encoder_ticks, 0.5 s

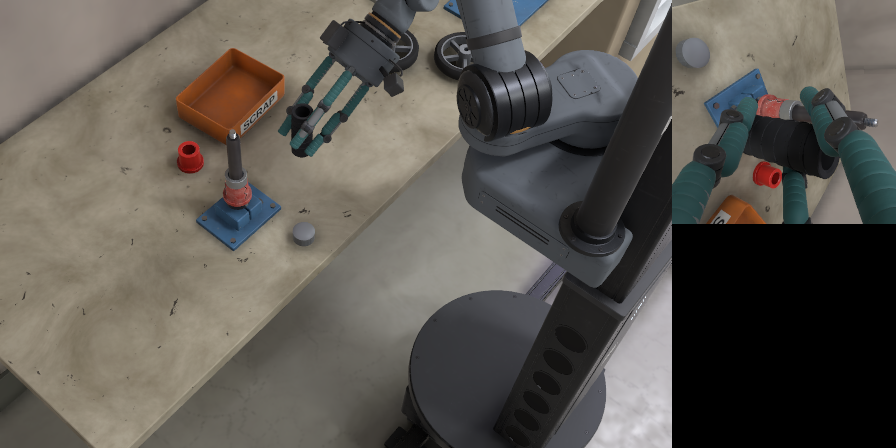R joints -64 90 39 134 48 65 -130, 398 257 958, 9 80 -60, -44 57 69, 46. Torso joints 783. Base. Camera -220 959 2064, 35 -46 -82, -76 -65 4
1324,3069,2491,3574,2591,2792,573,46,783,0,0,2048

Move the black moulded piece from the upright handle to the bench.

1362,3048,2753,3434,2576,2728,461,35,783,0,0,2048
